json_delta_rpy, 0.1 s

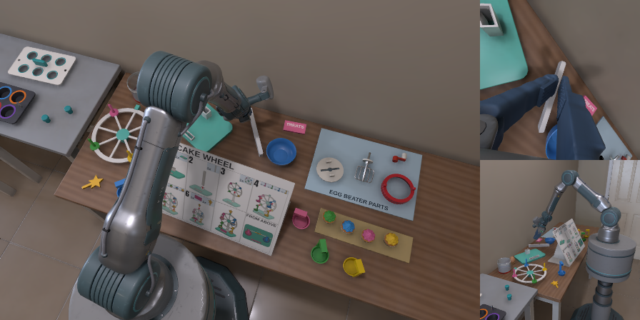R 680 -22 101, 48 3 -88, 56 -78 28, 5. Base. Camera 41 -287 1161, 39 19 -90, 37 -93 -3

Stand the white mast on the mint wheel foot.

{"arm": {"position": {"x": 3.0, "y": -3.8, "z": -3.2}, "rotation": {"roll": 3.1, "pitch": -0.2, "yaw": -0.3}, "grip": 0.37}}
